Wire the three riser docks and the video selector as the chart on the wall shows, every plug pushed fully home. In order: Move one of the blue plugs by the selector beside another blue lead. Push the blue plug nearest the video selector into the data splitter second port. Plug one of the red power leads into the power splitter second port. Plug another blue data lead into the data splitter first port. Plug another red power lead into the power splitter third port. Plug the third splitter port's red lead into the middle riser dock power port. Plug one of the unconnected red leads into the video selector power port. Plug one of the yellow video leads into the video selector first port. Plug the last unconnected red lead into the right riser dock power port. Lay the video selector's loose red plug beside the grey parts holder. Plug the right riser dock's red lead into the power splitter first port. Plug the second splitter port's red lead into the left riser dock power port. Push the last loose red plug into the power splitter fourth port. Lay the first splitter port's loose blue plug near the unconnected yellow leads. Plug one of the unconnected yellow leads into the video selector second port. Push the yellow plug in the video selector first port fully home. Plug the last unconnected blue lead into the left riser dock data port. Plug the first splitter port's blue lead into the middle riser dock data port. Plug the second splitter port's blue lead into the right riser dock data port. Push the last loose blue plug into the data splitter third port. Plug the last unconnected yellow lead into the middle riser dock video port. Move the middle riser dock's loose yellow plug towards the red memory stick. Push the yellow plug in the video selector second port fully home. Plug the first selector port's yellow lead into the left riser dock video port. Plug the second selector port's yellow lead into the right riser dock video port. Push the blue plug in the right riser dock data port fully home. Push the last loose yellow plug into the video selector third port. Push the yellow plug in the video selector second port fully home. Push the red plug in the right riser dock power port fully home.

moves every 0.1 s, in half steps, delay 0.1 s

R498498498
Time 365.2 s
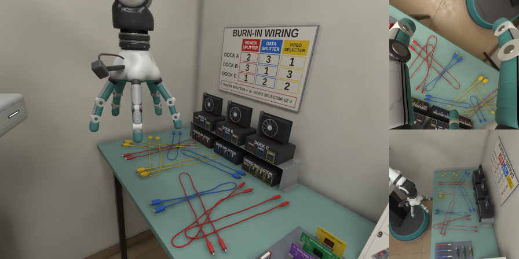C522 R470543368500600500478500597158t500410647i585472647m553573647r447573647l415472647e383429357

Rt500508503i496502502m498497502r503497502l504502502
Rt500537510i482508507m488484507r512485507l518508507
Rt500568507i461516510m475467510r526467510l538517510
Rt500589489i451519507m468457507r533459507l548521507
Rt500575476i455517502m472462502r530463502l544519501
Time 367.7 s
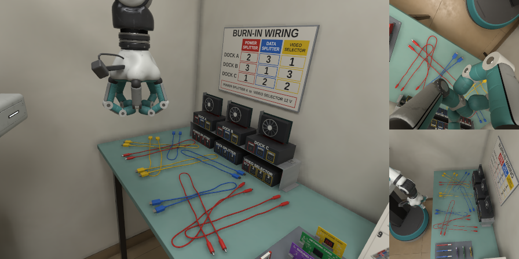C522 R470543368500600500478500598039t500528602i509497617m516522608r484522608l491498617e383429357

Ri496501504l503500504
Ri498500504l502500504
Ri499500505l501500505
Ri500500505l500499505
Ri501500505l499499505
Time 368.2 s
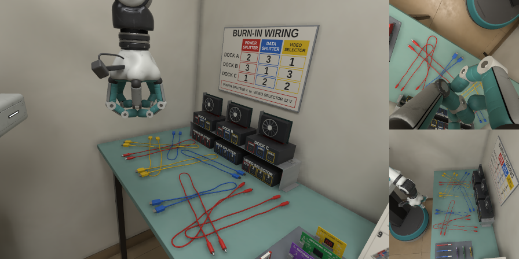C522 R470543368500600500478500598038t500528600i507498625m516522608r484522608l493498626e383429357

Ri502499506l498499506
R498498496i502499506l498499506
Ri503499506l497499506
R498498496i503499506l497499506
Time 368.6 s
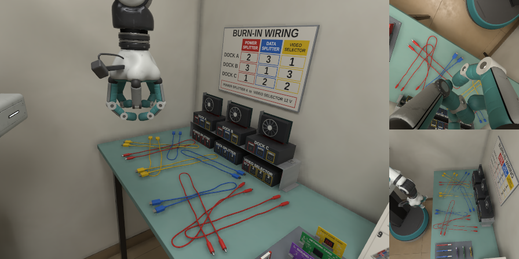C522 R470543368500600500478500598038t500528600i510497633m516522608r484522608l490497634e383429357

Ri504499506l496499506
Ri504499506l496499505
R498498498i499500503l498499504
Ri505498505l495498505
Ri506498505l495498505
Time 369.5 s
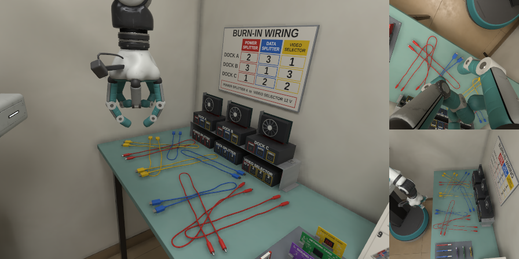C522 R470543368500600500478500598038t500528600i521493646m516522608r484522608l479493646e382429357

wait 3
B501499501
B504495504
B510488510
B517479517
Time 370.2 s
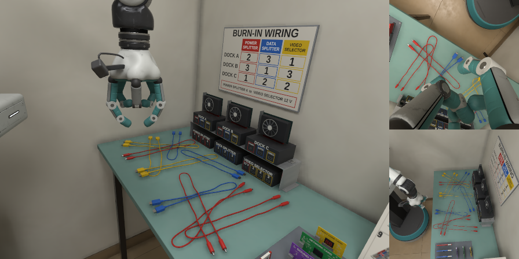C522 R470543368500600500477500597038t500528600i521493646m516522608r484522608l479493646e385429356

B525471524
B531464530
B535459534
B538455538
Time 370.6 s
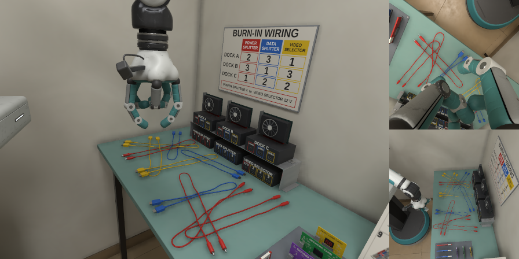C522 R484543367500600500469500595038t500528600i521493646m516522608r484522608l479493646e400429347

B541452540
B543451542
B544451542
B542452540
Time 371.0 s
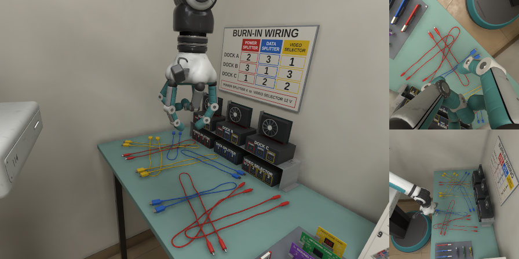C522 R504543367500600500458500591038t500528600i521493646m516522608r484522608l479493646e424429338

B539455538
B535459535
B530464530
B525471524
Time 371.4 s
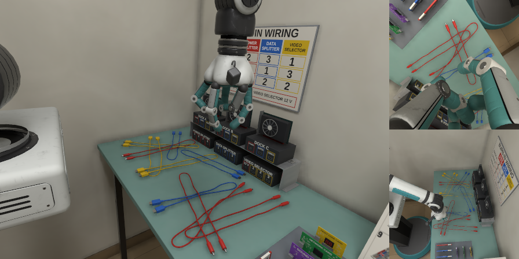C522 R522543370499600500448500585038t500528600i521493646m516522608r484522608l479493646e445429332

B519479518
B511486512
B504494505
hold
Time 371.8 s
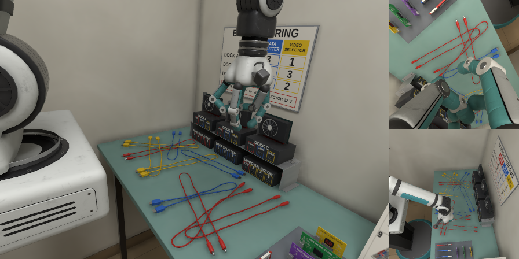C522 R530543372499600500444500583038t500528600i521493646m516522608r484522608l479493646e452429330

hold
hold
hold
hold
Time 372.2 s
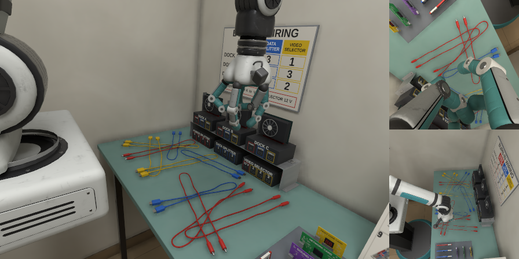C522 R529543372500600500444500583038t500528600i521493646m516522608r484522608l479493646e452429331

hold
hold
R502518520498498498500
R504540546494496496500
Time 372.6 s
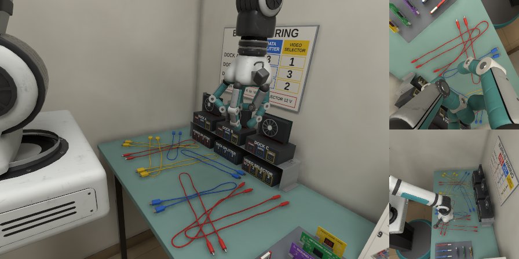C522 R530545374500600499443501582038t500528600i521493646m516522608r484522608l479493646e454430332

R508560572491494493500
R509572590491492491500
R508580596489492491500
R510580596489492489500
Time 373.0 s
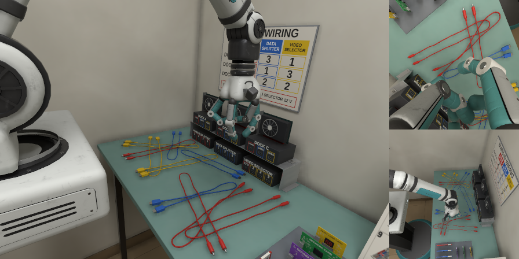C522 R532560392506599491439511579038t500528600i521493646m516522608r484522608l479493646e466436346

R510580596489492489500
R508580596491492489500
R508580596491490489500
R509580594491490489500
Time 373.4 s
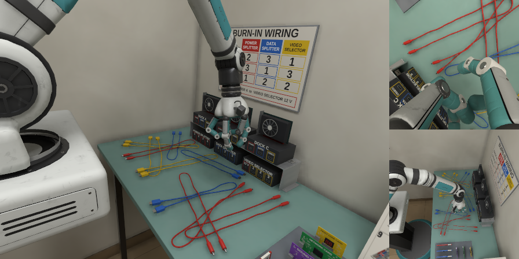C522 R534578414514597483436522573038t500528600i521493646m516522608r484522608l479493646e475450366

R509580594491492489500
R509580594491492489500
R511580593491492489500
R511580593493490489500
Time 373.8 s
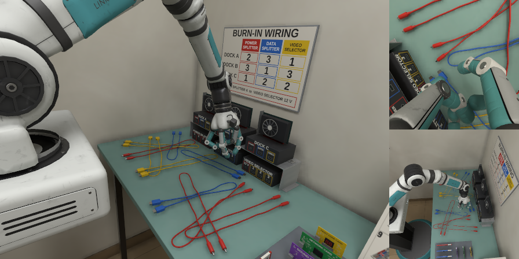C522 R537596435523594476434533567038t500528600i521493646m516522608r484522608l479493646e479472385

R509574586493492489500
R508564576493494491500
R507546558495494492500
R505530536498494494500
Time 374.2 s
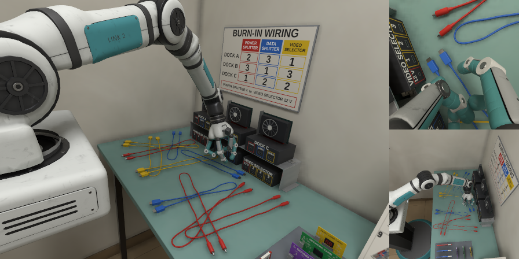C522 R539611451530591471433541561038t500528600i521493646m516522608r484522608l479493646e479495396

R503512516
R500502502
R500498498
hold
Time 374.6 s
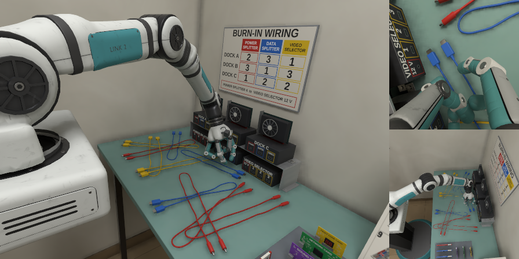C522 R540613454531591472432542560038t500528600i521493646m516522608r484522608l479493646e478499397

R502500496
R513514485500502500500
R526528474500504500500
R532534467
R528534470502502500500
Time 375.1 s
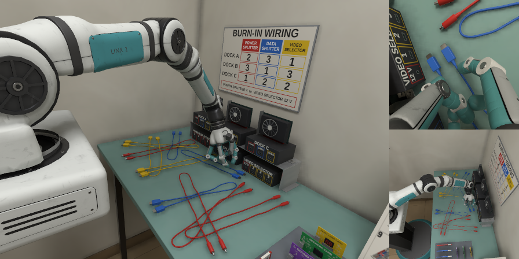C522 R543617450531591471433542561038t500528600i521493646m516522608r484522608l479493646e481503396

R516532479
R505524492
R498518498
R498510498
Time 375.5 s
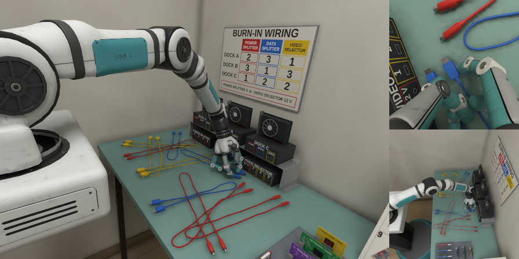C522 R546624447531591471434542562038t500528600i521493646m516522608r484522608l480492646e483507396

R500504498l497502501
R500504498500500500500i501500501l495503502
Rl492504503
Ri501500502l490506504
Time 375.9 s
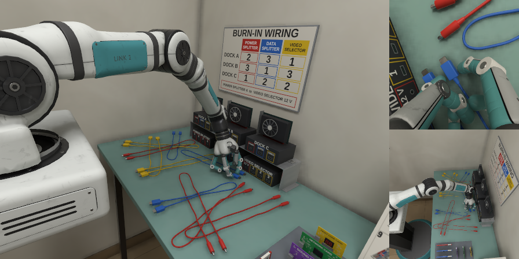C522 R546625447531591471434542562038t500528600i521493646m516522608r484522608l481492646e483507396

Ri502500502l488507504
Rl486508504
Ri504499501l485508503
Ri505498501l484508502
R500506498i506498501l483508502
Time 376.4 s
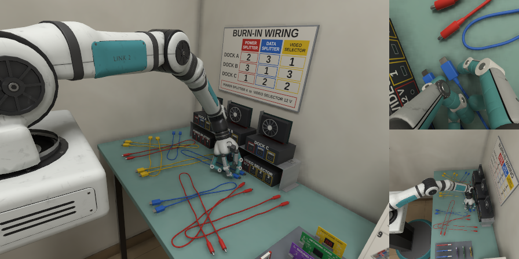C522 R546624447531590471435543562038t500528600i521493647m516522608r484522608l480493647e483507396

R498506498i505498501l482508502
Ri503499500l482507503
Ri501500500l482507504
Ri498502500l487504504
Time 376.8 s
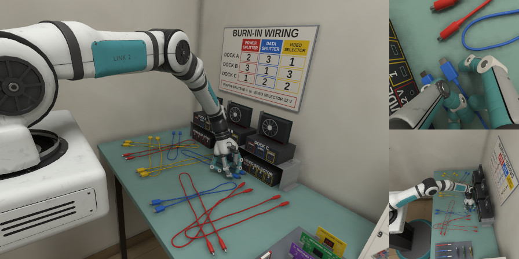C522 R546625447531590471435543562038t500528600i524491647m516522608r484522608l476495646e483507396

Ri495503500l492503504
Ri495503499l497502503
Ri493504498l500500503
Ri490505499l510502500
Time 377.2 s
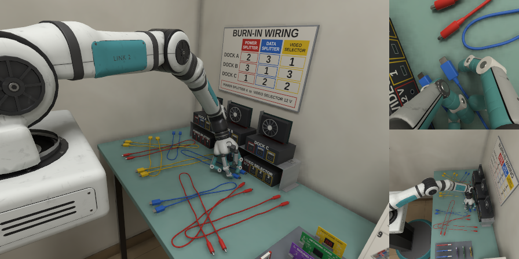C522 R546624447531590471434543562038t500528600i521493647m516522608r484522608l477495647e483507396

Ri484505493l515504495
Ri481505489l518505490
Ri485504490
Ri489502493l514505491
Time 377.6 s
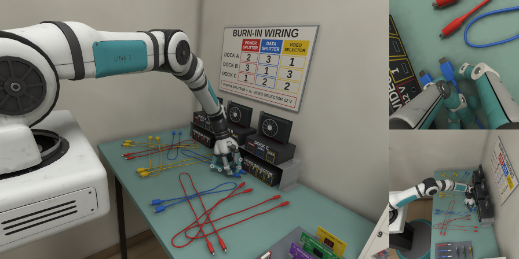C522 R547625448532591472434542562038t500528600i510499643m516522608r484522608l482494647e483507396

Ri490499494
Ri490498495l513505493
Rl513506493
Ri491498495
